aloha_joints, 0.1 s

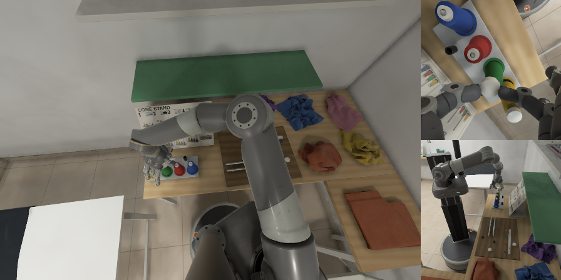R joints -67 68 58 95 -86 69 -80, -102 551 169, 1 -2 -100, -87 -50 0, 24, tips 0 -26 158, 30 95 176, 0 21 160, -30 95 176. Torso joints 929. Base. Head 59 64. Camera -28 210 976, 23 37 -90, 86 -52 0
[-1.169, 1.188, 1.012, 1.667, -1.503, 1.213, -1.388, 0.16, 0.000, -0.026, 0.158, 0.030, 0.095, 0.176, 0.000, 0.021, 0.160, -0.030, 0.095, 0.176, 0.929, 0.000, 0.000, 0.000, 1.028, 1.118]

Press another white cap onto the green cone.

[-1.200, 1.208, 1.013, 1.636, -1.515, 1.207, -1.371, 0.06, 0.000, -0.020, 0.155, 0.030, 0.095, 0.176, 0.000, 0.011, 0.156, -0.030, 0.094, 0.176, 0.929, 0.000, 0.000, 0.000, 1.025, 1.118]
